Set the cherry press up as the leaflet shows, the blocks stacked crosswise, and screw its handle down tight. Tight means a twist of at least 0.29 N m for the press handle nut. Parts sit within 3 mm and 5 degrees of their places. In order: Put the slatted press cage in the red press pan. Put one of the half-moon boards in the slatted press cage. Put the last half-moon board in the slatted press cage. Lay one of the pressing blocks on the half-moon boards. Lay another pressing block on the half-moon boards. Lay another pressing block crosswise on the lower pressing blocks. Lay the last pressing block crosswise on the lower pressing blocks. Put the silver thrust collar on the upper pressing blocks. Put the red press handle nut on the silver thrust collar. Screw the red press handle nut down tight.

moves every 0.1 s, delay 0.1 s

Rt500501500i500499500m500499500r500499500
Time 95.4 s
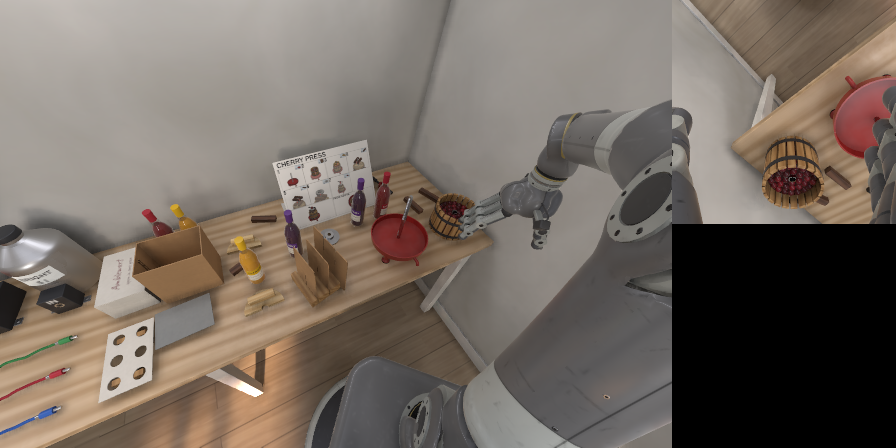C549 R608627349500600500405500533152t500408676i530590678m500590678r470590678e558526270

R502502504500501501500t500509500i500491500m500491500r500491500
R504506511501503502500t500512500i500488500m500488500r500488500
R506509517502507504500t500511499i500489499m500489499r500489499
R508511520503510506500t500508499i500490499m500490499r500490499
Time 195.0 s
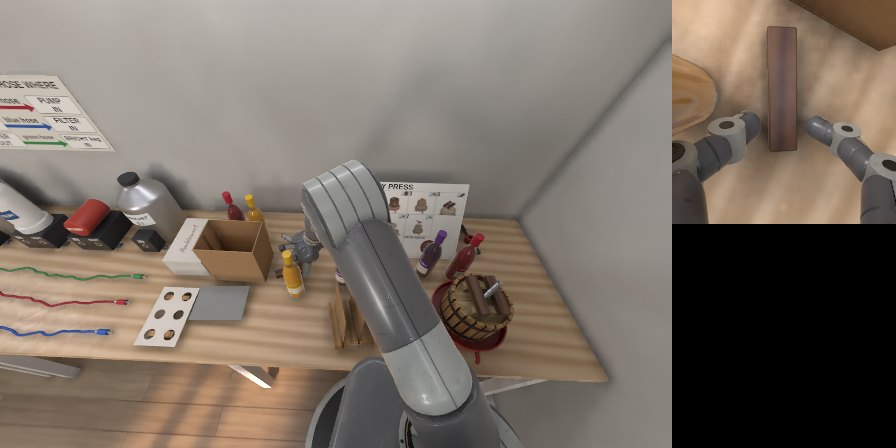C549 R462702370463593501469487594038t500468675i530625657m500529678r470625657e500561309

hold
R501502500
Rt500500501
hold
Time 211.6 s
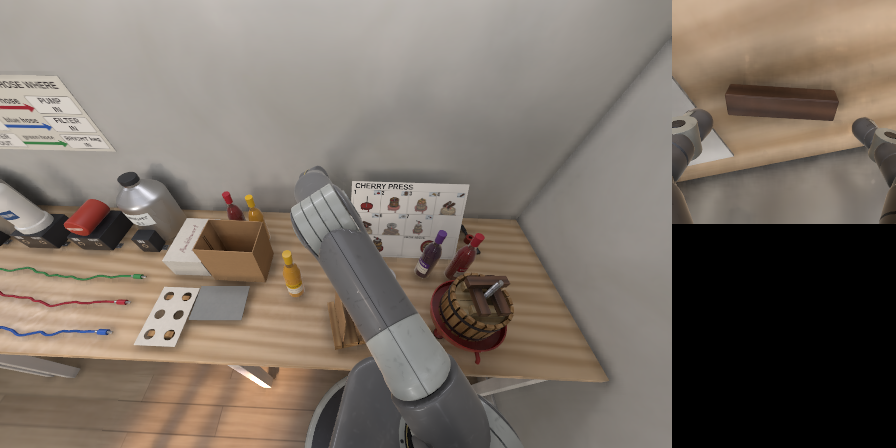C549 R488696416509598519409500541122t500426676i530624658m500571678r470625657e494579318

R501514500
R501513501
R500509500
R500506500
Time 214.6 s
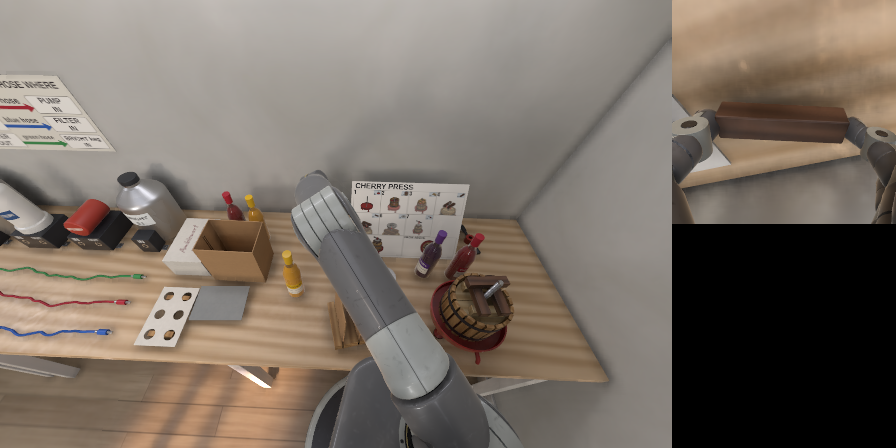C549 R488694416509598520409500541103t500434676i530603673m500561678r470600675e495576317

R501447500e503477487
R499445499i500499500r500497501e505477487
R500444500i500499500r500496502e506479488
R500445500499501500500
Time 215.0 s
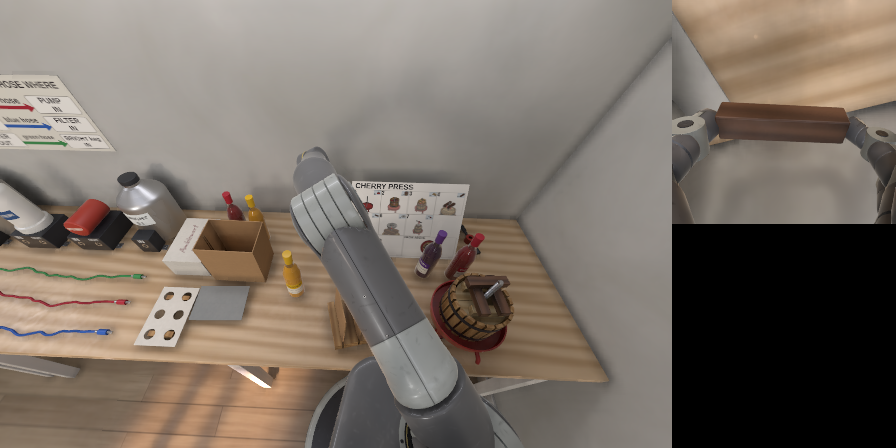C549 R488671416508598520409499541103t500434676i530601674m500561678r470598675e497565311

R501445500499502500500i500497501
R503446498499506500500i500496502r500499500
R506449494499511499500
R510455490499516499500i500496501
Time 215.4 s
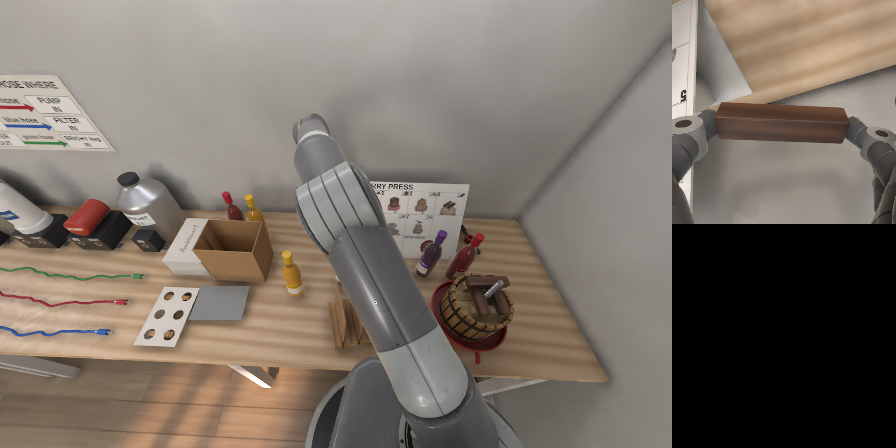C549 R489647415509598519412499547103t500434676i530598675m500561678r470595676e500558306

R514462486500518500500
R520468482500519500500e500486484
R523473478499519500500
R525478476499519499500
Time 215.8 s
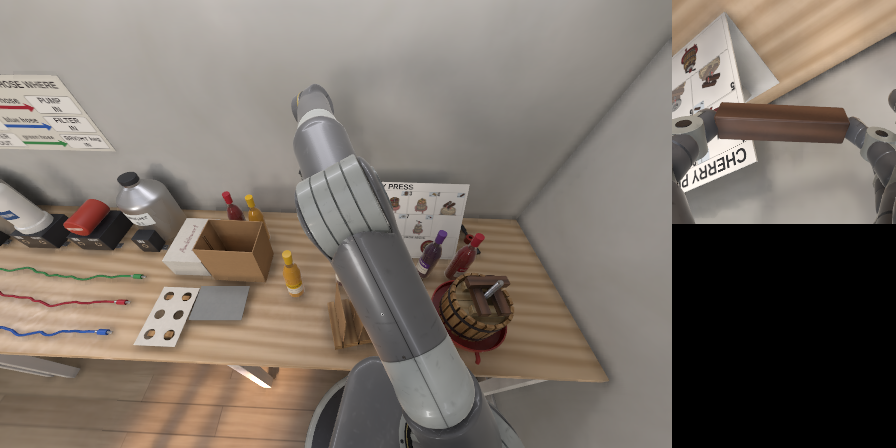C549 R496631408514598516427499569103t500434676i530594676m500561678r470595676e501551299

R528482474499520499500
R530486472499520500500
R531490472499519500500
R531493472499519499500
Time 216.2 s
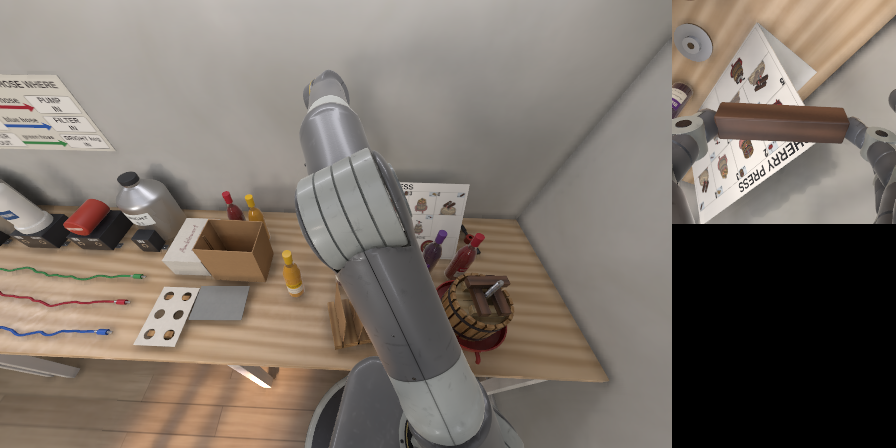C549 R510623395518598510454499589103t500434676i530594676m500561678r470595676e504542290

R531495471499519499500e504487482
R531497471499519499500e504488482
R531498471499519499500e506489484
R532500471499519500500e508490484
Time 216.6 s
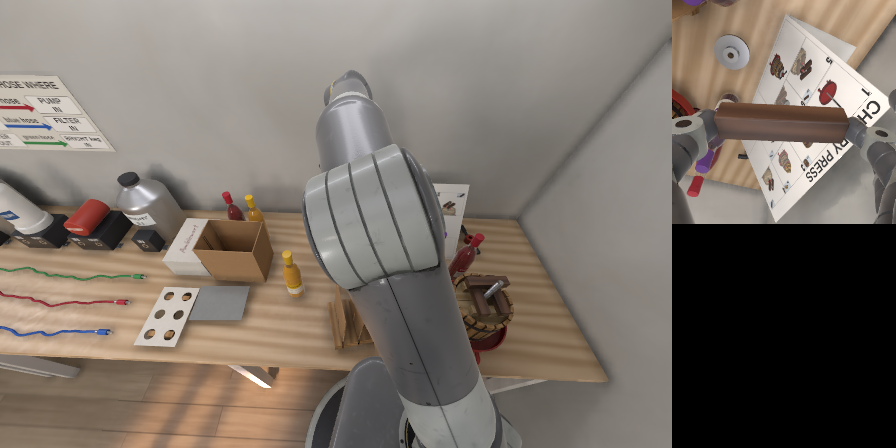C549 R522622384520598506477499597103t500434676i530594676m500561678r470595676e507537282

R532500471499519500500
R532500471499519499500
R532500471499519499500
R531500471499519500500
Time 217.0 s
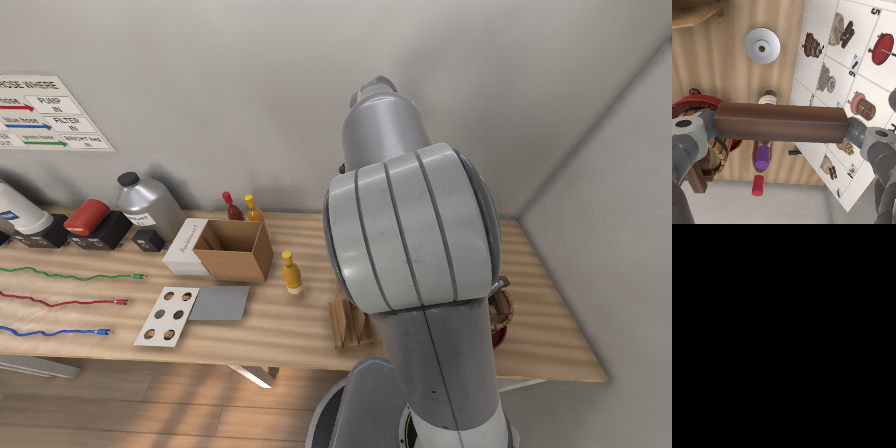C549 R538622369521598499510499600103t500434676i530594676m500561678r470595676e513532274

R531500471499519500500
R532500471499519499500e510493487
R531500471499519499500e510494487
R531500471499519500500e513493487
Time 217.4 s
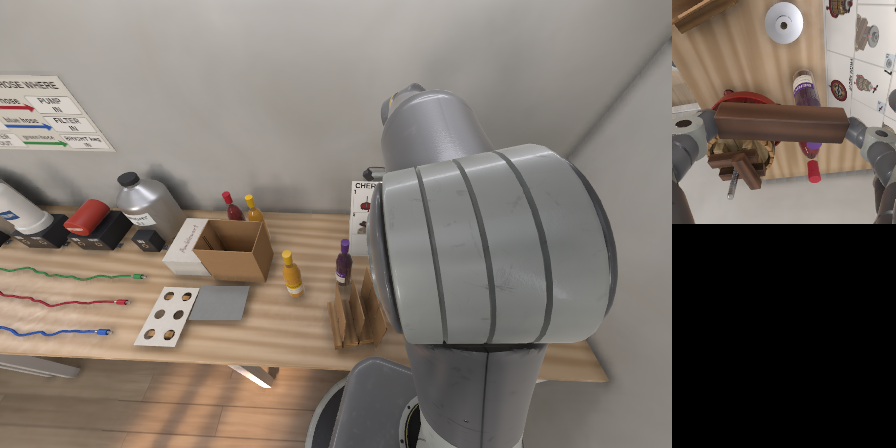C549 R550622358519598493535499594103t500434676i530594676m500561678r470595676e519528268

R532499471499519500500
R533499471499519499500
R531500472500519499500
R531500471500519500500e513495488
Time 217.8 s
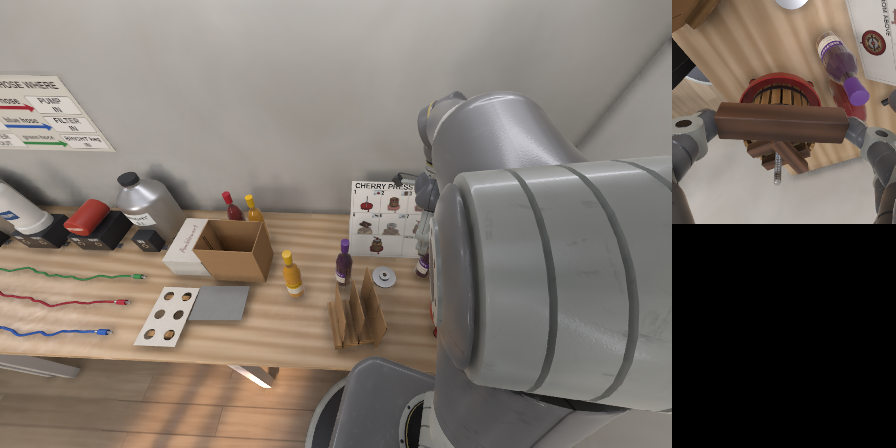C549 R565622343516598488564499577103t500434676i530594676m500561678r470595676e527525261

R532499471499519500500
R531499471499519500500
R531500471499518499500e486503501
R532500471499518499500e480506508
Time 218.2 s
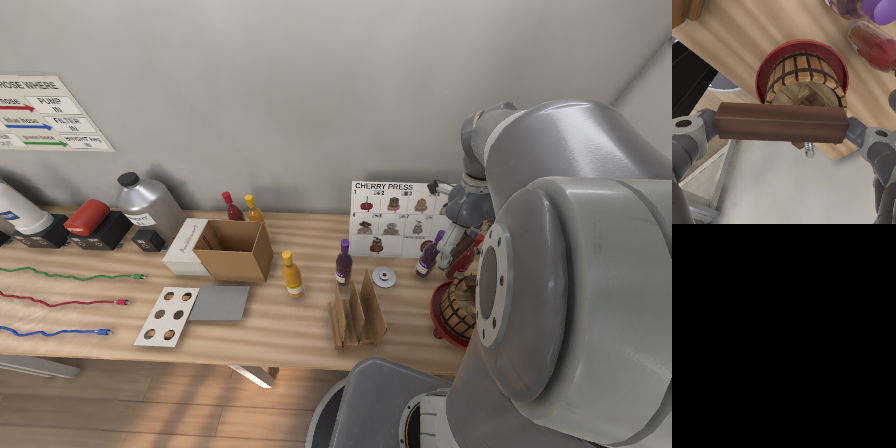C549 R579622330511598483583500556103t500434676i530594676m500561678r470595676e526525259

R532499471500519500500
R532501471500519500500
R532503471499519500500
R530508473499518499500e512498505
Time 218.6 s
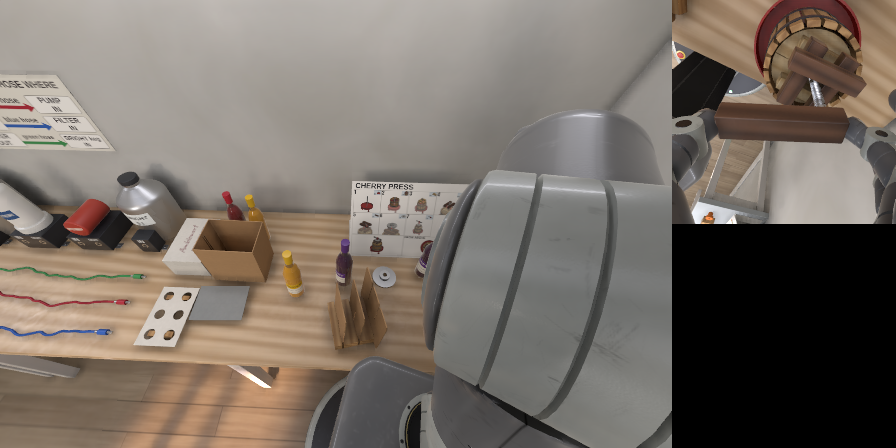C549 R593622317505598481596501529103t500434676i530594676m500561678r470595676e524525262

R527515476499517499500e517497503
R520521482500515500500e521497502
R511525491500511500500e522497501
R504526498500508499500e522497500
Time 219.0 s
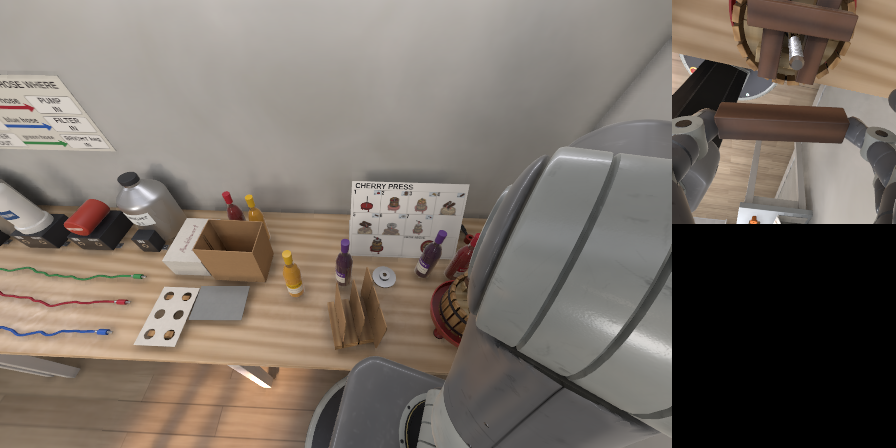C549 R602630309501598479600501508103t500434676i530594676m500561678r470595676e534524263

R502524502500505499500e515499505
R501520505500502499500e500504517
R500518509500501499500e490507526
R499518509e494506523
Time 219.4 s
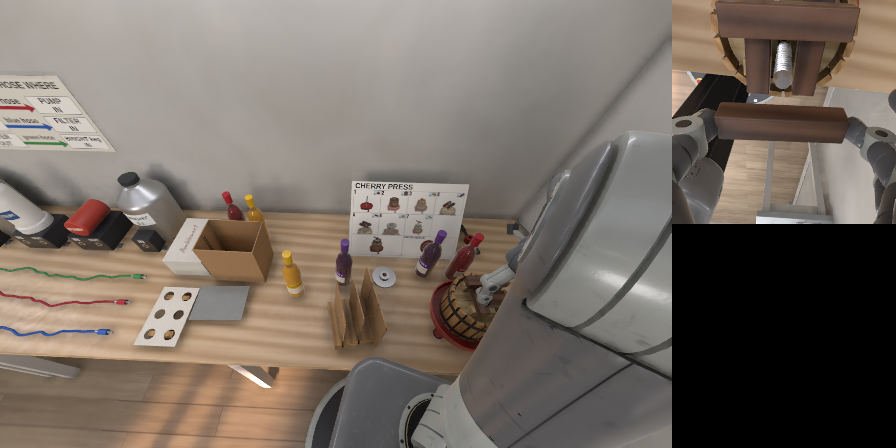C549 R602640310500598479600500501103t500434676i530594676m500561678r470595676e536525270

R501516505e500504514
R502512502
hold
R499501501501500500500
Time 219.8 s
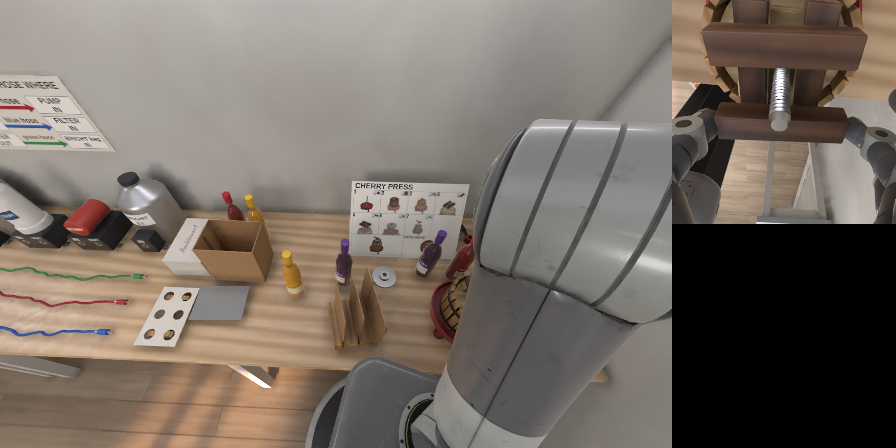C549 R602646312500598478600500501103t500434676i530594676m500561678r470595676e536527276

hold
hold
R499502503
R499504505501500499500
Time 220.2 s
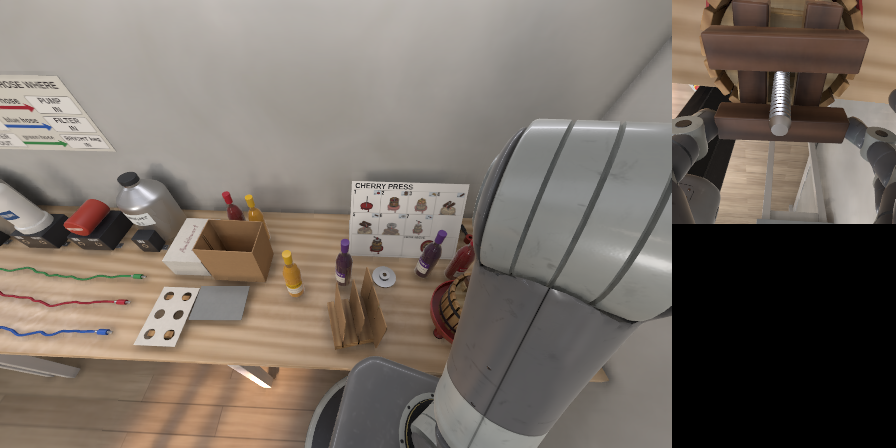C549 R602646313500598479600500501103t500434676i530594676m500561678r470595676e536527276

R499505504
R500505502
R500505501
R500504501
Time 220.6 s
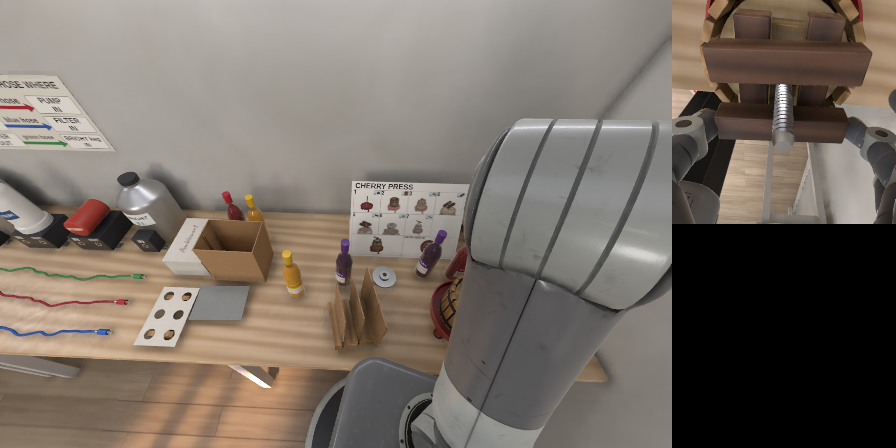C549 R602648314501598480600499501103t500434676i530594676m500561678r470595676e535528278

hold
hold
Rt500521500m500470498
Rt500514502i500505498m500476500r500505498
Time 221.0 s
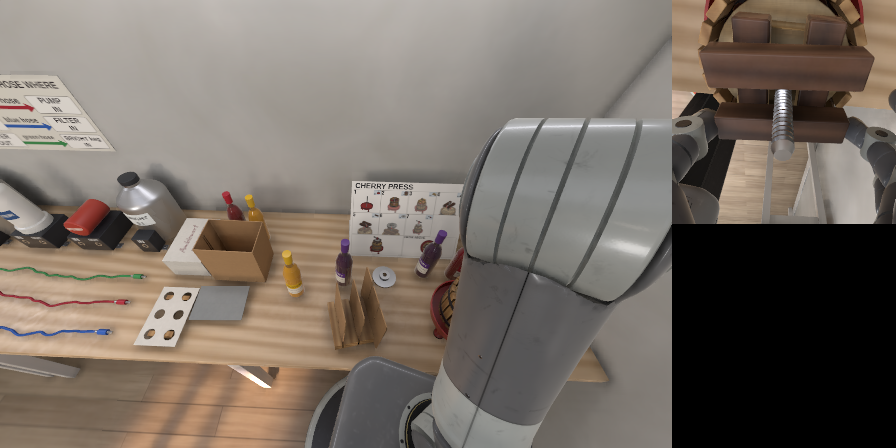C549 R602649314501598480600499501103t500434676i530594676m500561678r470595676e535528278

Rt500497504i500515492m500493504r500514493
Rt500485503i500518490m500513504r500520489
Rt500478500i500521487m500523500r500520487
Rt500482499i500515490m500528497r500515489
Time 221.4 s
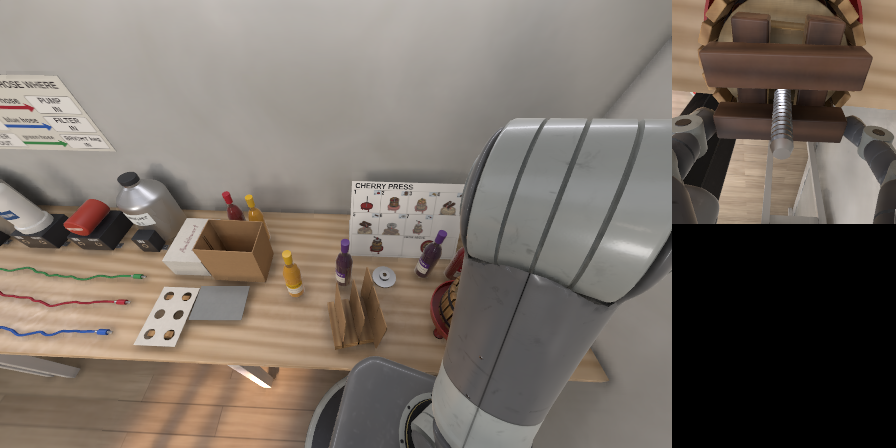C549 R602649314501598480600499501119t500425679i530609668m500567682r470611668e535528278

Ri500511492r500511491
Rt500494498i500506495
Rt500496498m500503499
R500498500t500501498i500501499m500497499
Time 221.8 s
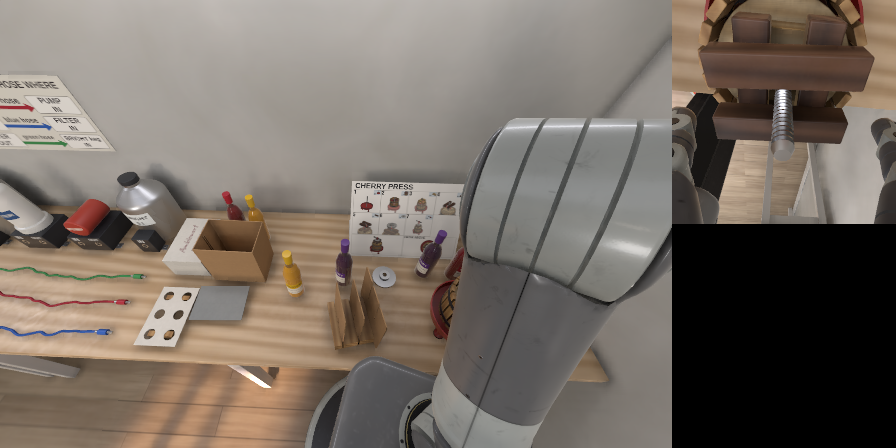C549 R602649314501598480600499501152t500410677i530623658m500590679r470624657e535528278

R500490500t500510499m500489499
R500479500t500511500m500489500
R496469502t500510500m500489500
R490464507t500508500m500489500
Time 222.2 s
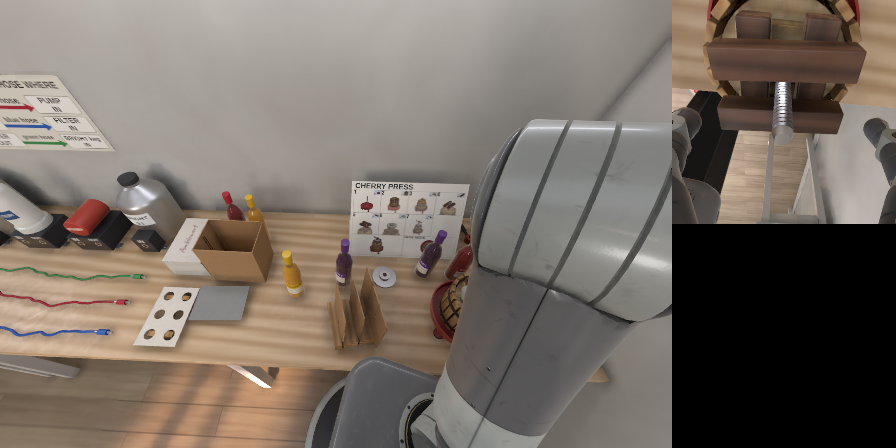C549 R602643314501598480600499501137t500419676i530623659m500579678r470625657e537525270

R481468515500501501500t500507500m500489500
R472476522500502501500t500506499m500489499
R463488528501508500500t500506499m500489500e483502502
R458497532504513499500t500507499m500488500e474504509
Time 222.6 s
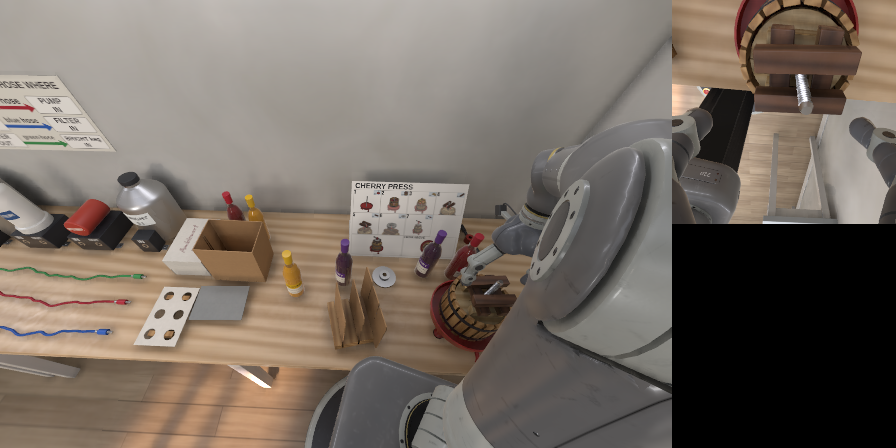C549 R592630323500598482600499498115t500427676i530623659m500565678r470625657e535524264

R457505532505516499500t500508499m500487500e470506512
R458510532505517499500t500509500m500488500e469508514
R459515533506517498500t500509500m500488496
R458518533506516497500t500509500m500495500
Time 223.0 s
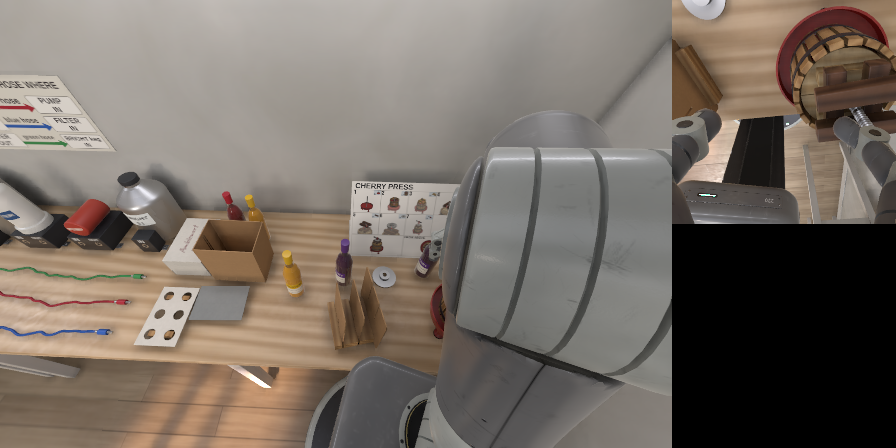C549 R574633337500599488596497474092t500436676i530623659m500551678r470625657e521528270

R460522531506516497500t500509500m500495497
R462526530506516497500t500510500
R465532527505514498500t500510500
R468537525504510498500t500505498
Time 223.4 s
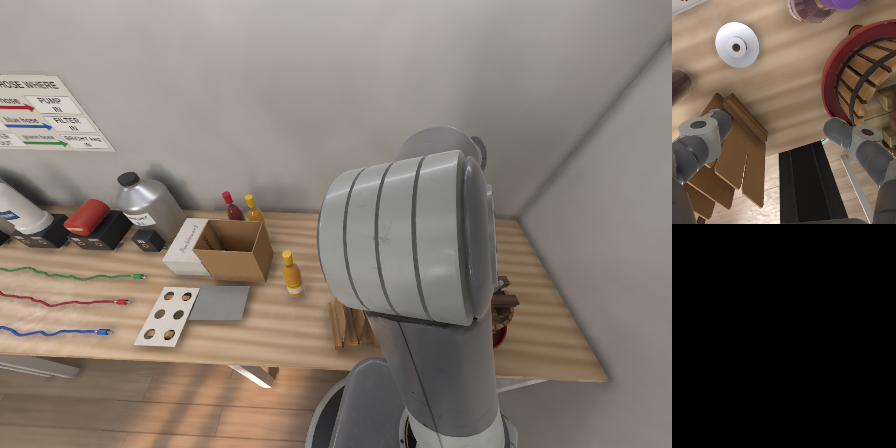C549 R557644350503600495587495451075t500446676i530623659m500544675r470625657e504537278

R474543521503506499500t500504500i500501499m500492499r500499501
R480547517t500503499i500502498m500501500r500500499
R486551512t500506500m500497499r500499500
R491553508t500509499i500499501m500493498r500497503
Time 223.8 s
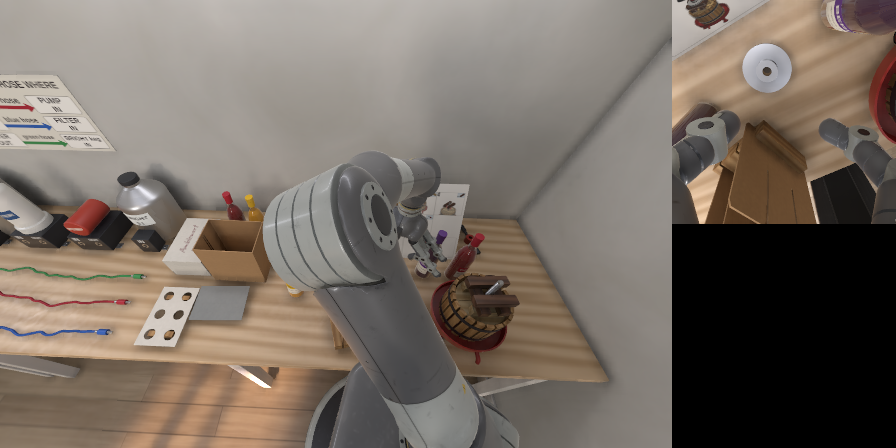C549 R546663359504600497583495445066t500451675i530622659m500541674r470623659e495548290

R496552503t500502497i500504497m500503500r500503497
R499548500m500505501
R501541499i500503497e495521520
R501533499
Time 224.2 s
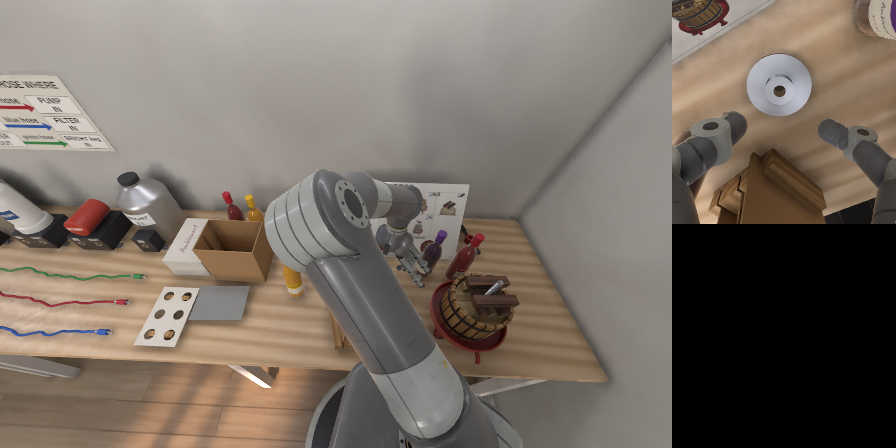C549 R544685361504600497583495445064t500455673i530624658m500542674r470623658e492559301

R501525500i500502498
R501517500
R501508500
R500502499
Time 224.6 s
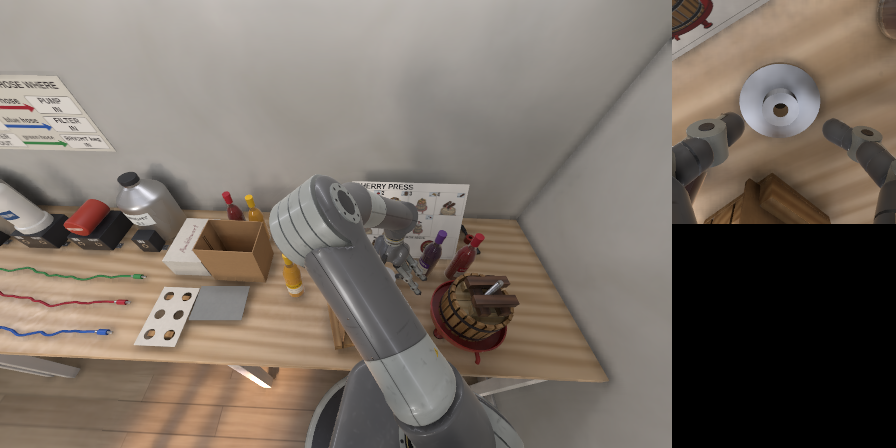C549 R544695361504600498583496445066t500454672i530623659m500544674r470624657e492563305

hold
hold
R500505500t500503496i500502498m500496494
R500510500t500505492m500495492
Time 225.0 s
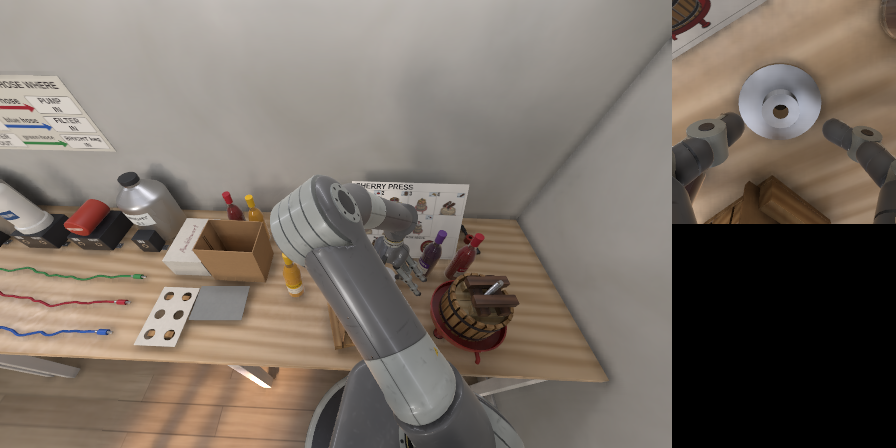C549 R544695361504600498583496445066t500454672i530623659m500543674r470624657e492563305

R501514501m500496492
R501516501t500503494m500496493
R500516500t500502496m500496493
R500515500t500501497m500495495
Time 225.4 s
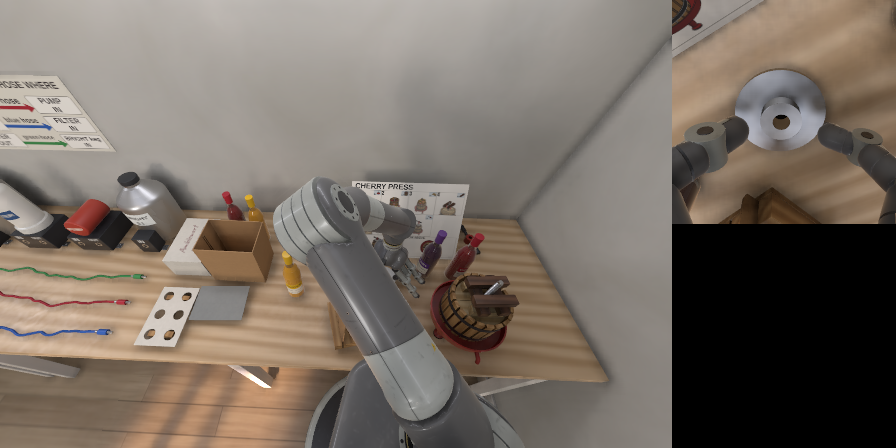C549 R544702361504600498583496445051t500461663i530622659m500535662r470624657e492567308

R500512500t500501497m500496498
R501508499500500500500t500502497m500496500
R501505499t500503498m500495500
Rt500504499m500495500
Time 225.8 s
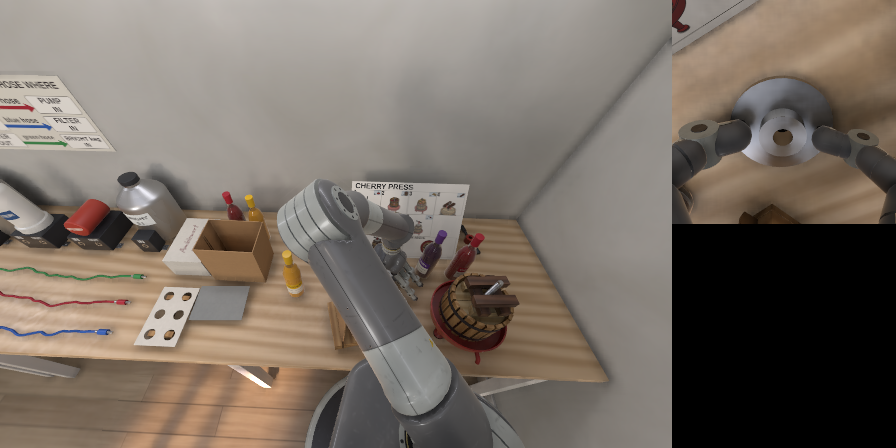C549 R544706361504600498583496445045t500463658i530622659m500531660r470624657e492569310

Rm500495500
Rt500503501m500495500
Rt500506501m500495500
Rm500499500
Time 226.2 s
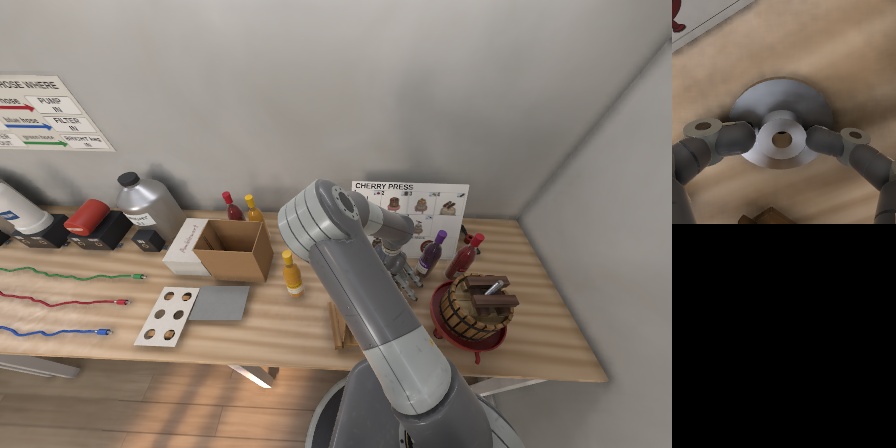C549 R544706361503600498583496445036t500466657i530622659m500526660r470624657e492569311

Rt500505500
Rt500501499i500502498m500495497r500499501
Rt500506497i500499501m500486493r500495505
Rt500510495i500495504m500479489r500493506
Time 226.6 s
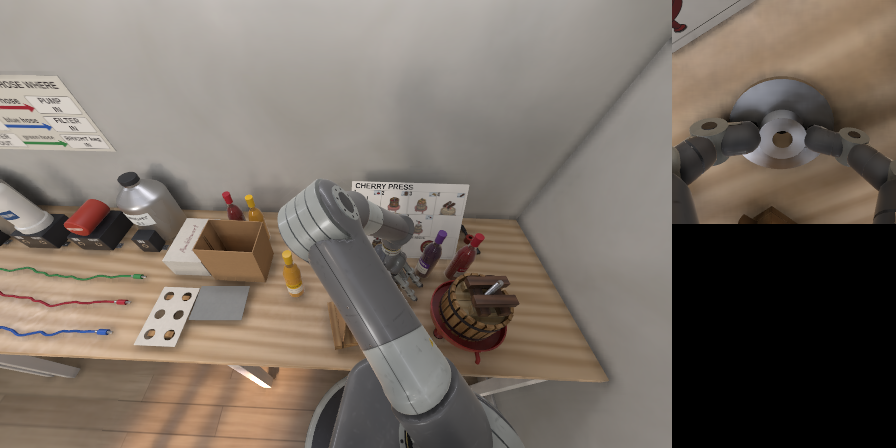C549 R544706361504600498583496445032t500470657i530621660m500525660r470623658e492569311

Rt500512495i500492506m500478489r500493506
Ri500491507r500492506
Rt500512496i500492506m500479490r500492506
Ri500492505r500492506
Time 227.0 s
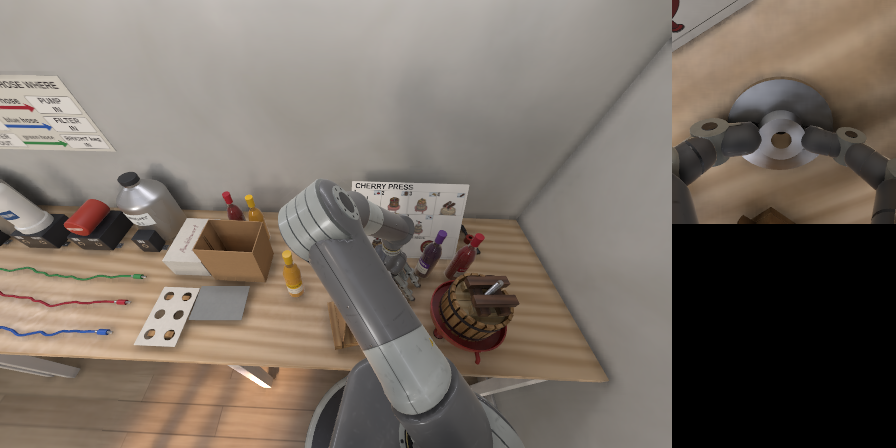C549 R544706361503600498583496445030t500470657i530612667m500523659r470614666e492569311

R500499500i500495503r500492505
R500494500t500512495i500496502r500492505
R499487500i500494503
R500475500i500494503r500494503
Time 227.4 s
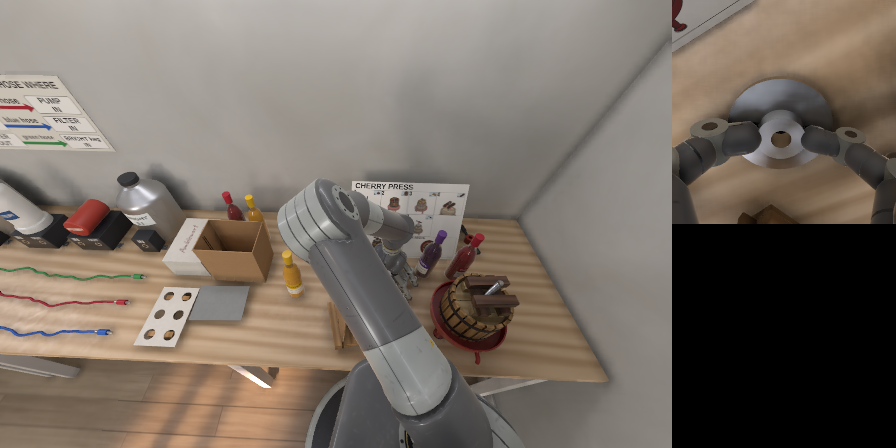C549 R544704361504600498583496445030t500470657i530605672m500523660r470605672e492568309

R501464500i500494503
R500455500i500494503r500496502
R500450500i500495502r500496502e501477476
R500448500i500496502r500496502
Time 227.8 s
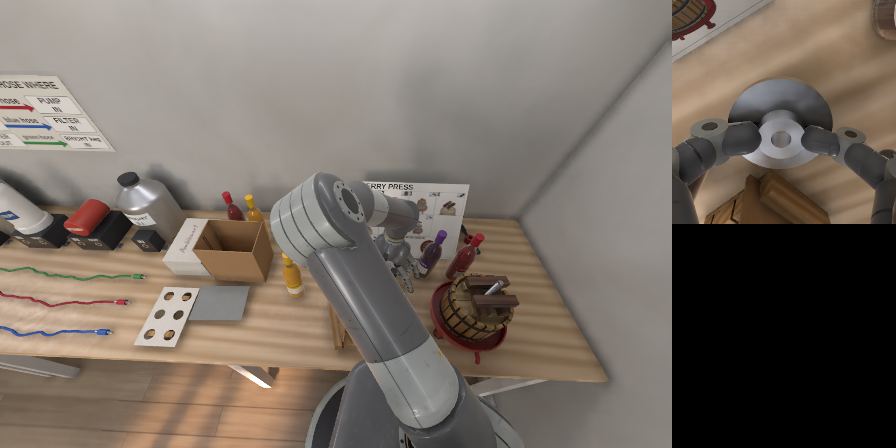C549 R544683361504600498583496445030t500470657i530597675m500523660r470599675e493557300

R500447500
R502446500
R504447499i500499500r500498501
R507449496
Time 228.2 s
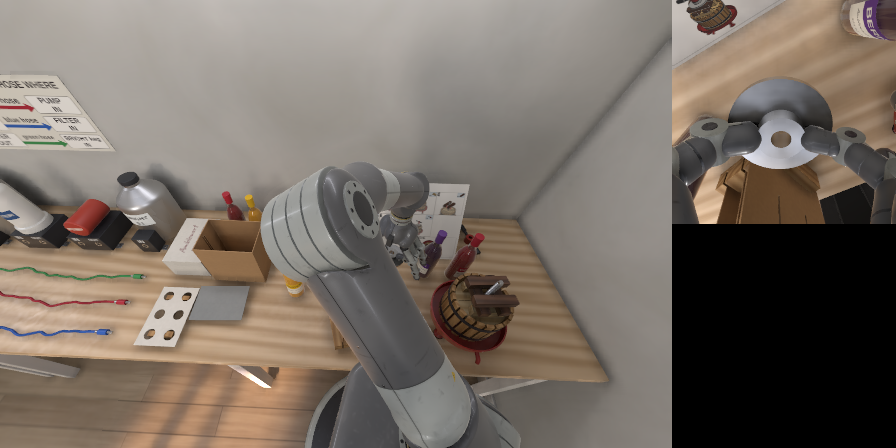C549 R545663360504600498583496445030t500470657i530595676m500523660r470597676e496547288

R512450491
R519454487
R525459483499499500500
R531465479
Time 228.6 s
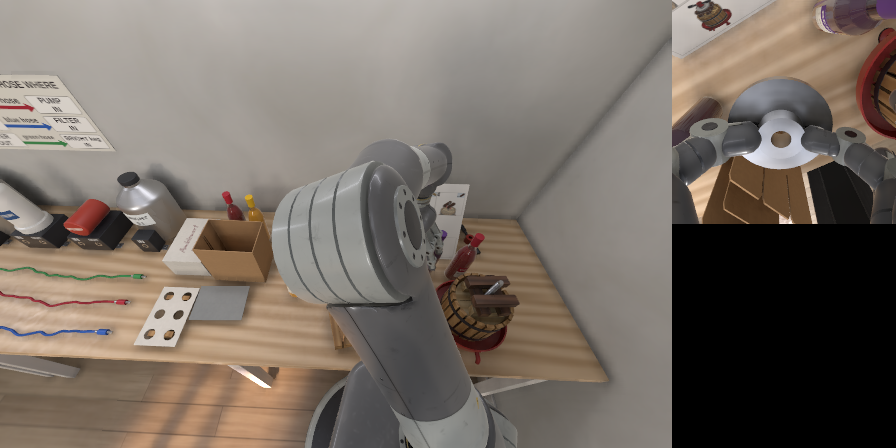C549 R553643355504600498583496445030t500470657i530595676m500523660r470595676e504537277

R535470476499498500500
R538477474e520486484
R540483472499498500500
R541487471499498500500
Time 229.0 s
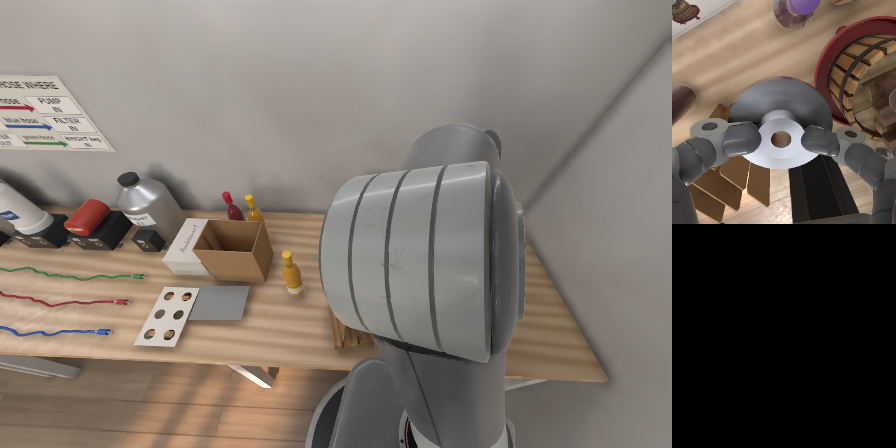C549 R571633342503600498585496448030t500470657i530595676m500523660r470595676e513530269

R543489470499498500500
R543490471499498499500
R541491471499498499500
R538493473500498500500e518494492
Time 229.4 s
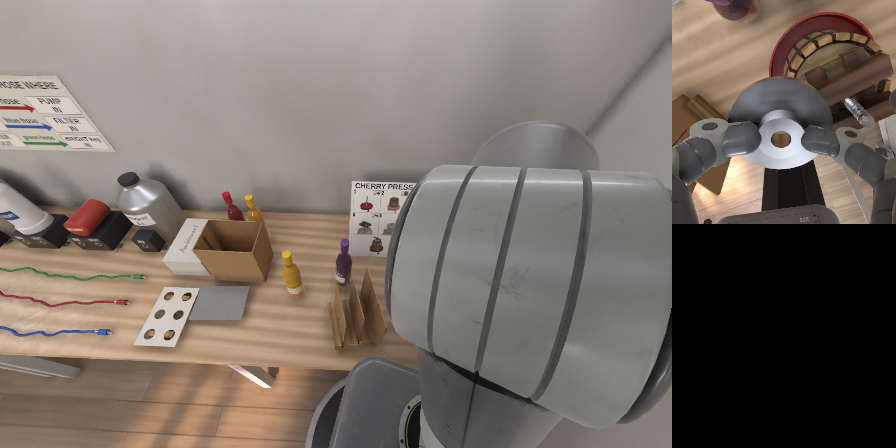C549 R587630330504600498587496450030t500470657i530595676m500523660r470595676e521527264

R536496475e518495493
R530501479e516497496
R521505485499500499500e514497498
R513508491
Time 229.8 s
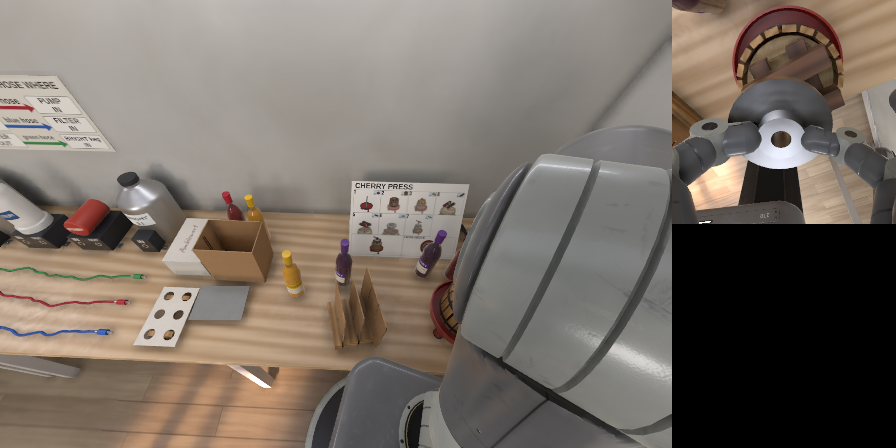C549 R600630321503600498587496451030t500470657i530595676m500523660r470595676e529524262

R506509496
R502505499
hold
hold
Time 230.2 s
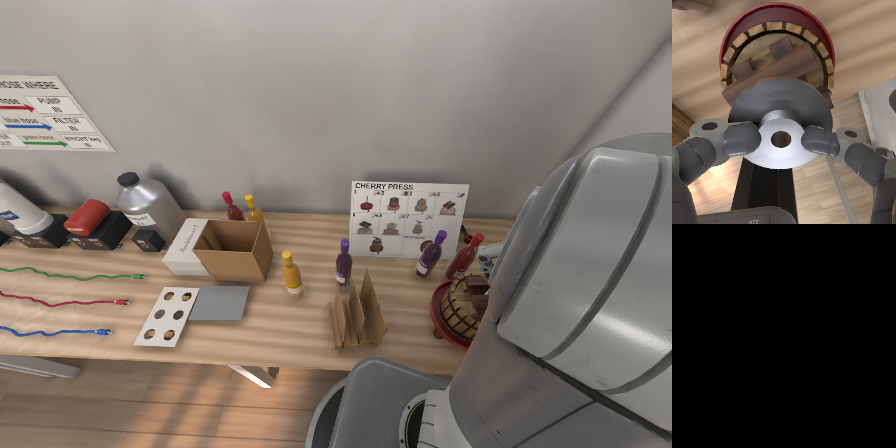C549 R602633320504600498587496451030t500470657i530595676m500523660r470595676e532524262

R500499500
R500501499
R499503499
R499504499
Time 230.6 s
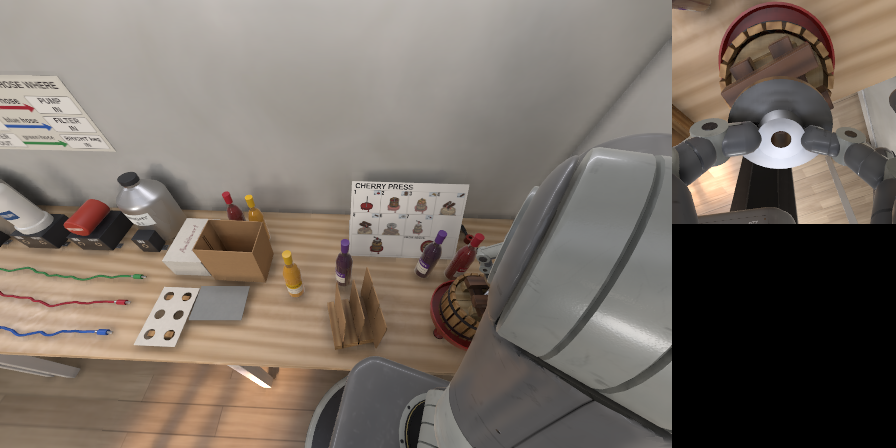C549 R602634320504600498587496451030t500470657i530595676m500523660r470595676e532524262

R500504499
R501504500
R501504500
R500503500
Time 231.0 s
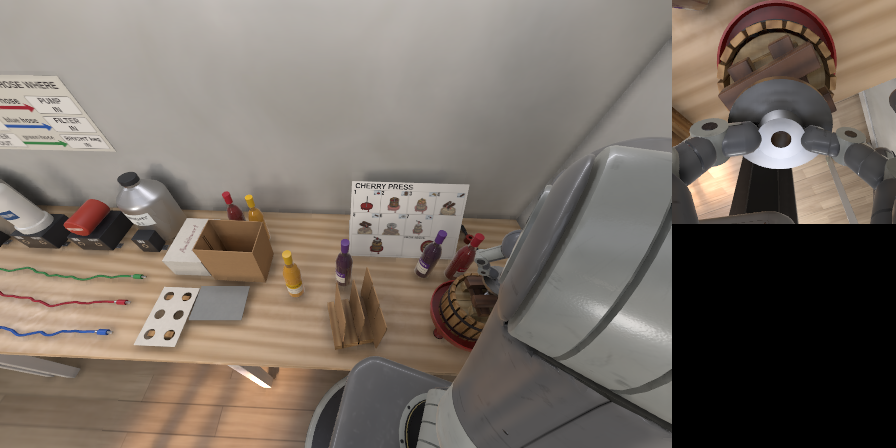C549 R602637320504600498587496451030t500470657i530595676m500523660r470595676e534524262

R500503500
R500504500
R500504500
R500504500
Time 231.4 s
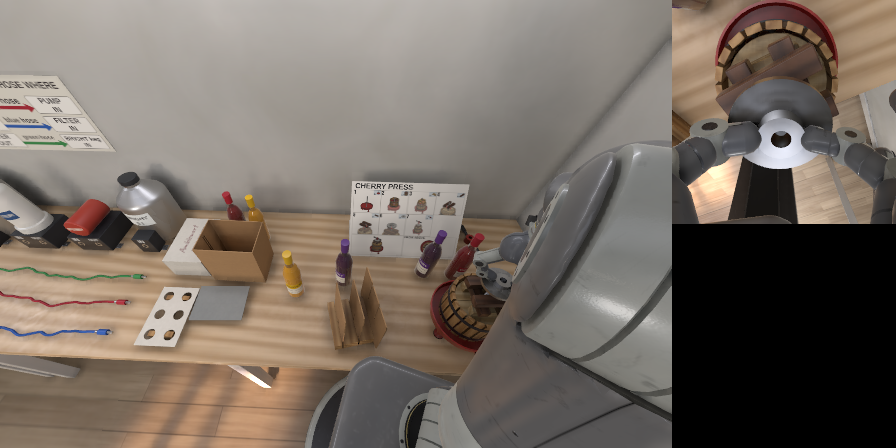C549 R602639320504600498587496451030t500470657i530595676m500523660r470595676e536524261

R500504500e507499497
R500504500
R500503500
R500503500
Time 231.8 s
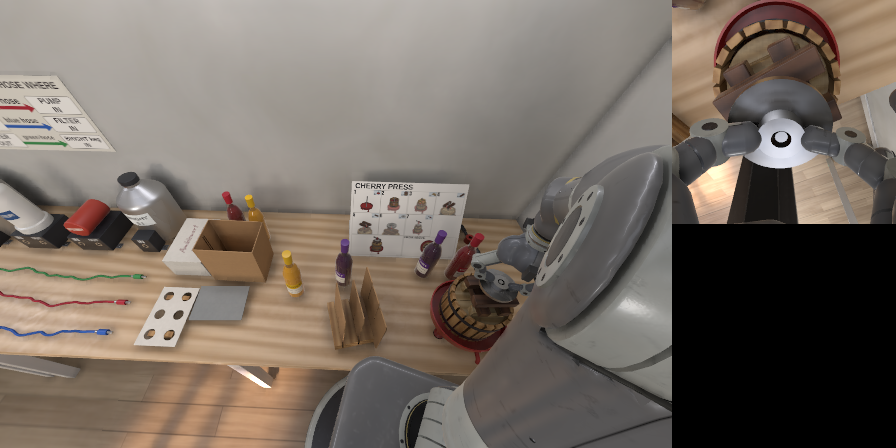C549 R602641320504600498587496451030t500470657i530595676m500523660r470595676e538523261

R500504500
R500504500
R500504500
R500504500e507500498
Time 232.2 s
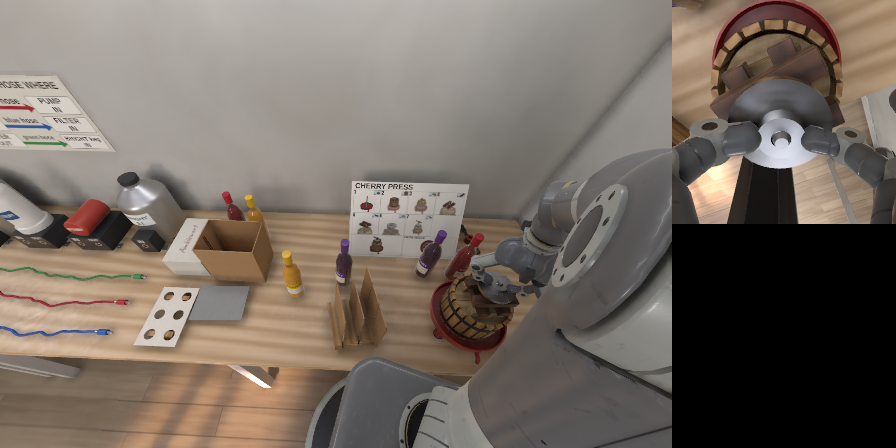C549 R602644320504600498587496451030t500470657i530595676m500523660r470595676e541523260

R500504500
R500504500
R500504500
R500505500
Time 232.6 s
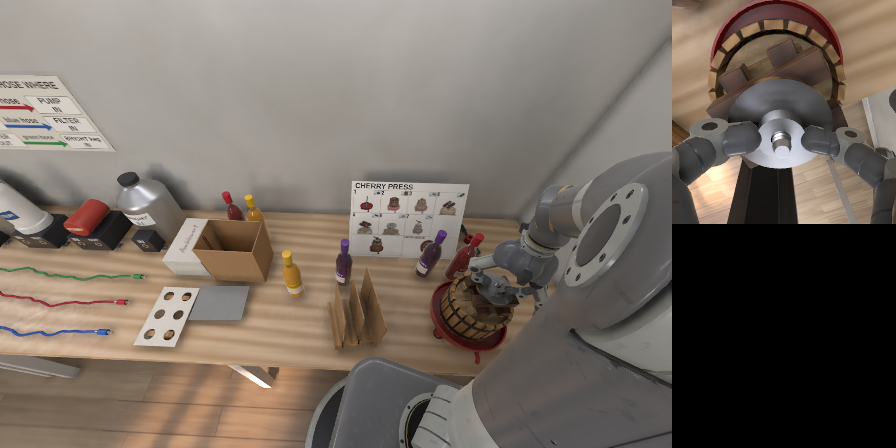C549 R602646319504600497587496451030t500470657i530595676m500523660r470595676e542523261

R500504500
R500502500
hold
hold
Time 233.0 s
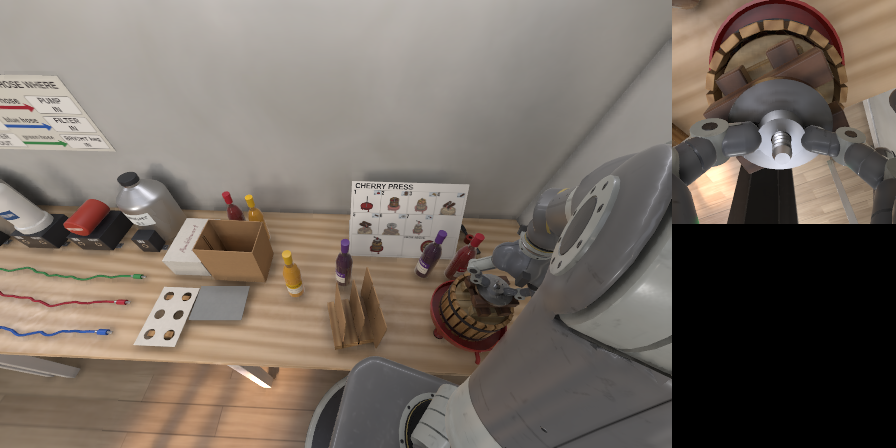C549 R602647320504600498587496451030t500470657i530595676m500523660r470595676e541523263

R500499500
hold
R500499500
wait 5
Rm500480491
R500500500t500506497m500490496
Rt500499500m500499500
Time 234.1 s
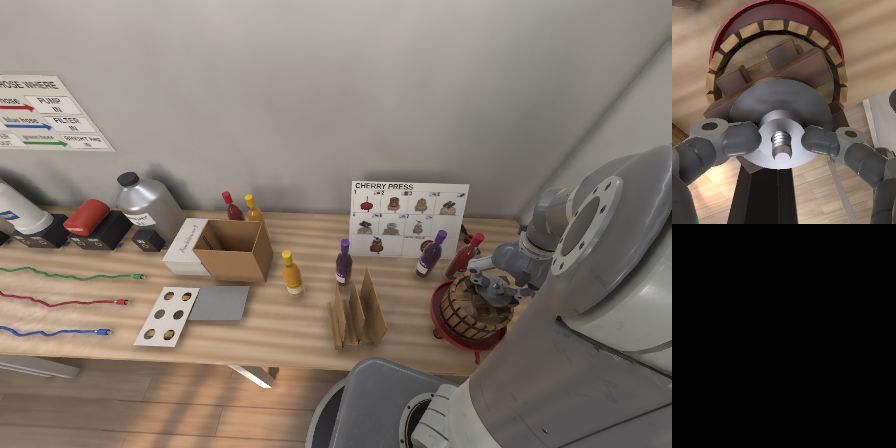C549 R602647320504600498587496451030t500470657i530595676m500523660r470595676e541523263

Rt500498500m500501500
Rt500497500m500502500
Rt500496500m500503499
Rt500493502i500510495m500510500r500510495
Rt500493504i500517491m500510500r500517490
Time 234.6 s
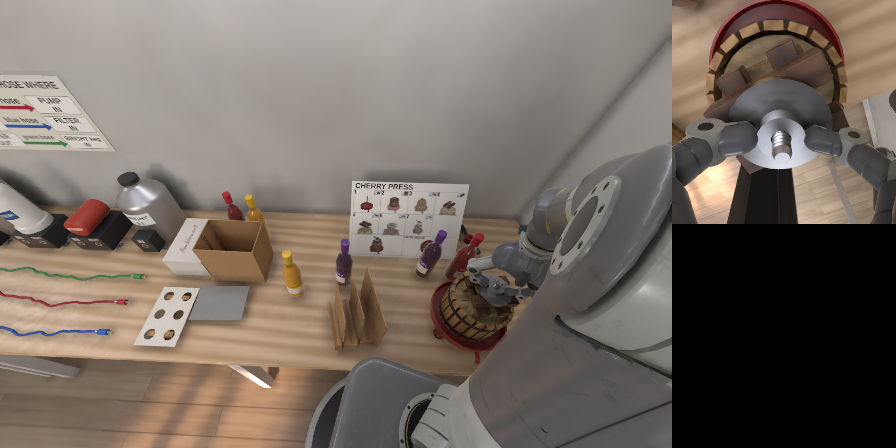C549 R602647320504600498587496451037t500466657i530595676m500527660r470596676e541523263

Rt500494504i500517490m500507500r500517490
Rt500495504i500516489r500515489
Rt500495504i500513490r500514490
R499498500i500510493r500510492
